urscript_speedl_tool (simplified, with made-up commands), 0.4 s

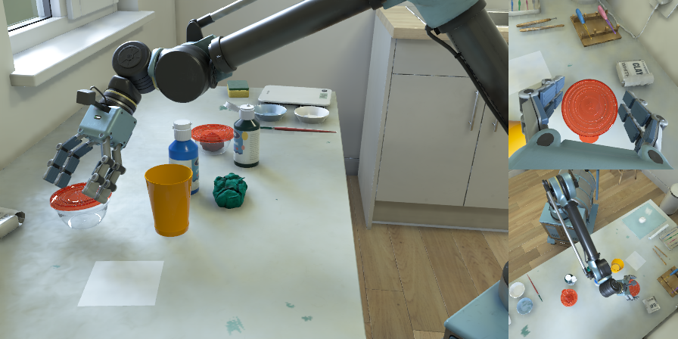R -311 425 817, -38 71 -60, -79 9 61, 107. Camera 498, 1 43 91, 100 -2 0

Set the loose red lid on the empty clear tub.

speedl(in_tool([-0.001, -0.003, 0.004, -0.05, 0.00, -0.04]), a=5)
rq_move(47)
